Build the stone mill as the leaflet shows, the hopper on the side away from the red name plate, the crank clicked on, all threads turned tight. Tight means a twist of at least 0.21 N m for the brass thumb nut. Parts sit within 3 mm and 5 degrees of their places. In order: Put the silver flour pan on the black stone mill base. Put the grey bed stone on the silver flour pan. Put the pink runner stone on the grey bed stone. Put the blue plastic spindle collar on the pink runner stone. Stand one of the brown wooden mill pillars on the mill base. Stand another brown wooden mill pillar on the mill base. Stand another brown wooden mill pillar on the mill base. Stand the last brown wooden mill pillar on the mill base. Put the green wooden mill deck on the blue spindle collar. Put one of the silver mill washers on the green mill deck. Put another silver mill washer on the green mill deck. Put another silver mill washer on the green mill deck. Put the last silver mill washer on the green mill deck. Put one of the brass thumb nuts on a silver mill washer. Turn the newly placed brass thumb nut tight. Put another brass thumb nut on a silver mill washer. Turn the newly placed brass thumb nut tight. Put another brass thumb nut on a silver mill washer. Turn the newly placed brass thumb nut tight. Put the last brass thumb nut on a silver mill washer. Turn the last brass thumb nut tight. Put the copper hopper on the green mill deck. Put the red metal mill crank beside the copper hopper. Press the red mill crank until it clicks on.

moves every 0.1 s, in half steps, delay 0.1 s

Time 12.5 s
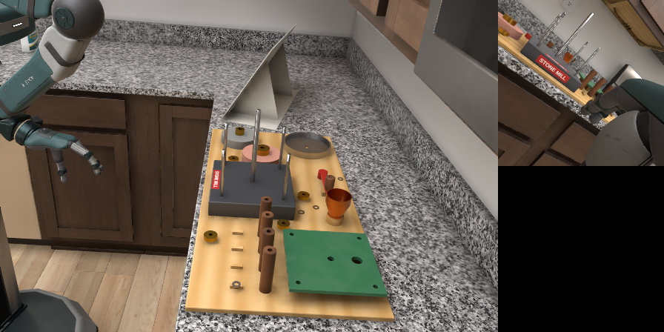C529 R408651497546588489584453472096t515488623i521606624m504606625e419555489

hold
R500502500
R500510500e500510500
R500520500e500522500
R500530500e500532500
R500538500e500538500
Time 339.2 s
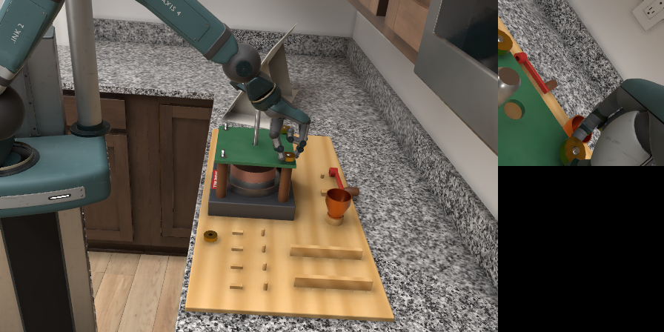C529 R530619477506600494597496522010t508529623i516563625m507545563e426520461

R499498492512518502500t518542478i507461478
R498498490512518502500
R498498490510516502500t520542478
R499498492506512501500
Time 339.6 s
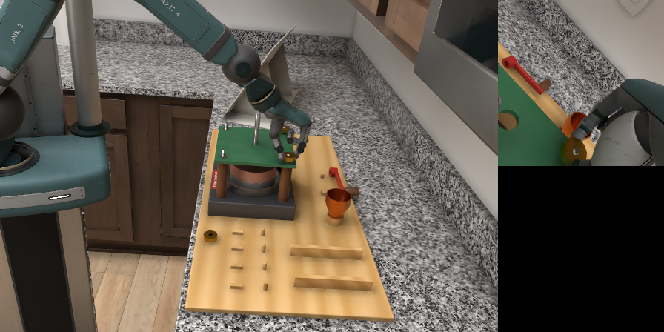C529 R531619477504600502599496510010t506530623i517563625m507545563e426520460

R499498492504506501500t521542477
hold
Rt523542477i507461478
hold
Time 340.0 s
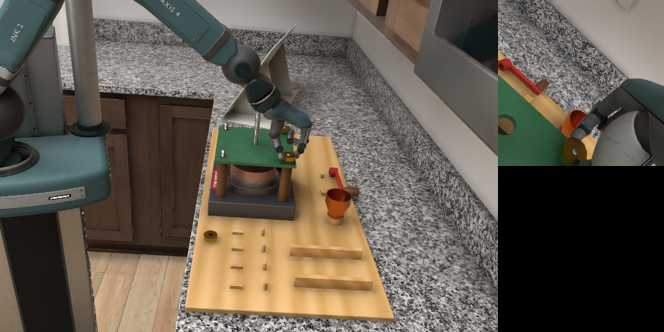C529 R531619477504600505600496506009t506530623i518563625m507545563e426520460

R499498492504508501500
R498498490510514500500
R498498490512518500500t523543476i508462479
R498498490514520500500
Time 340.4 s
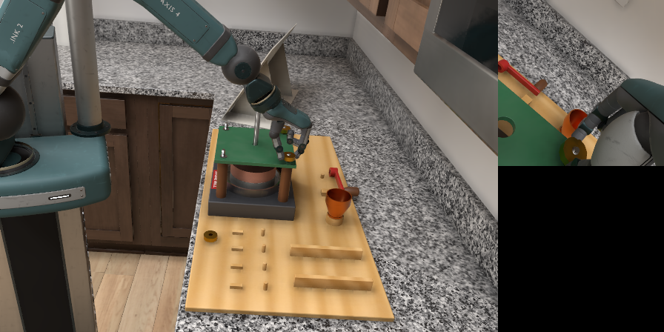C529 R531619477504600508600496502010t507529623i516563625m507545563e426520460

R497500490514520500500
R497500490512518500500
R498500490508512499500
hold
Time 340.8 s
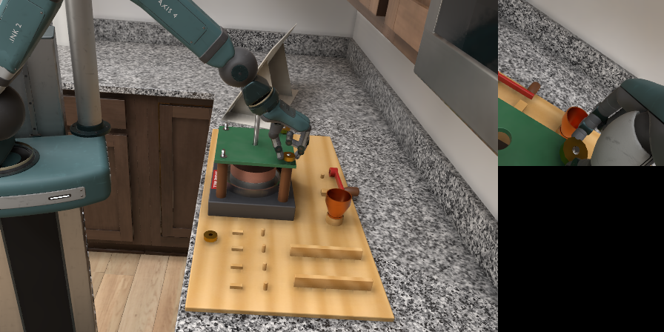C529 R531619477505598517599496489010t508530623i516564625m507545563e425520460

hold
R498500490506508499500
R497500490512516498500
R497500490514518498500
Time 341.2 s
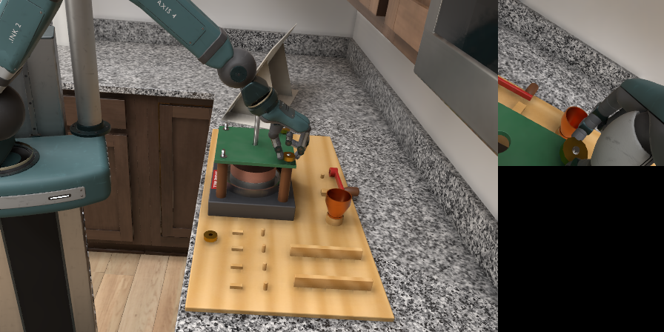C529 R531619477507598519599496487010t508530623i516564625m507545563e425520460

R496500488514518498500
R496500488514518498500
R496500488514518498500
R497500490510512498500
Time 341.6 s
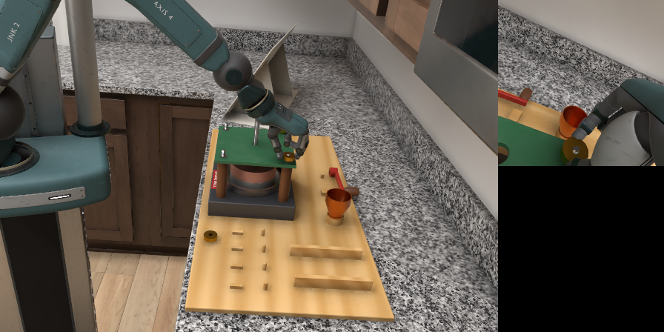C529 R530619477511596527597496475010t508530623i516565625m507545563e424519459

R498500490
R498500490502504500500
hold
Rt517533486i505468486
Rt507512498i501488497
Rt500499500i500501500
Rt500497500i500503500
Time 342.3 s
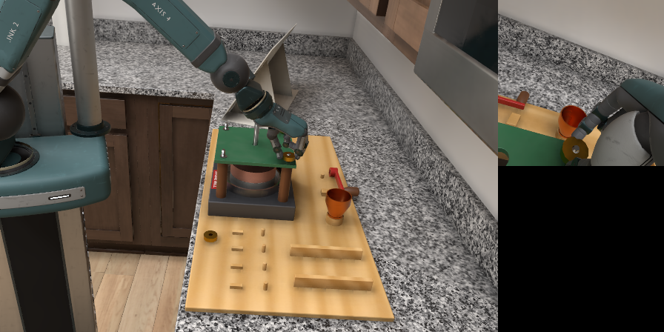C529 R530618477513594530596496471010t508530623i516565626m507545563e424519459

Rt501495500i500504500
Rt505488500i499509499m500499505
Rt506490501i499510499m500499506
Rt506495501i499504499m499500506
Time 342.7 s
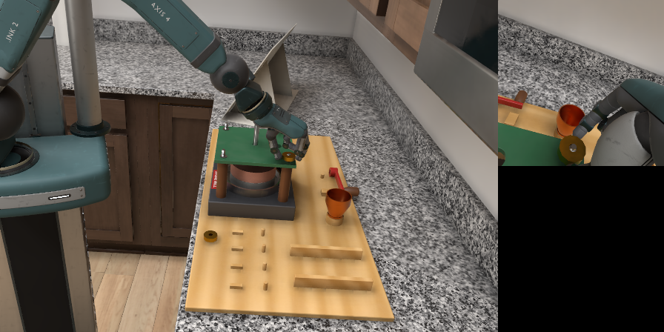C529 R530619476513594530595496470016t508526623i516570626m507545563e424519459

Ri500499500m499500506
Ri500497500m500499505
Rt501501500m500499504
hold
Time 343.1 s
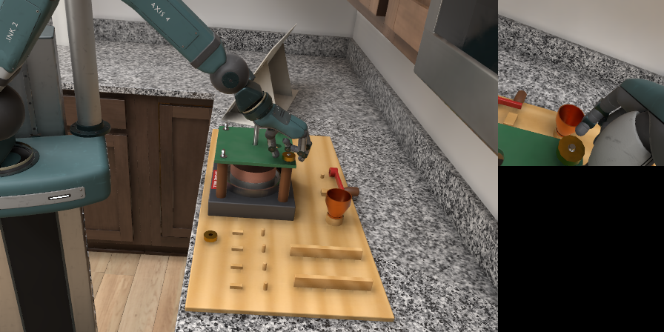C529 R530619476513594530595496470025t514519624i516575625m506544572e424519459

R500498500
R500486500
R498472498
R485466492498498500500
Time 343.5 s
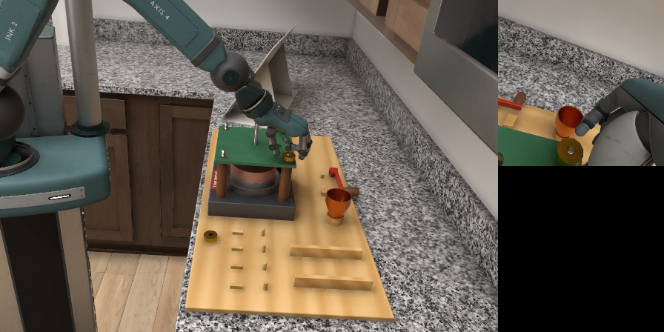C529 R530617476513594530595496470024t514519624i516574625m506543574e423519459

R469470483494496503500
R446490468489494506500
R428514454485490506500
R417530450483488507500
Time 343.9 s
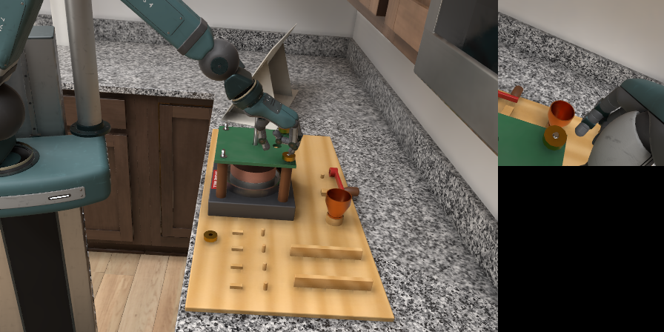C529 R522613471510596525596497473024t515519624i516574625m506543574e416516458

R417536448483488507500
R417538448481488507500
R419540448481488507500
R421548449483490507500
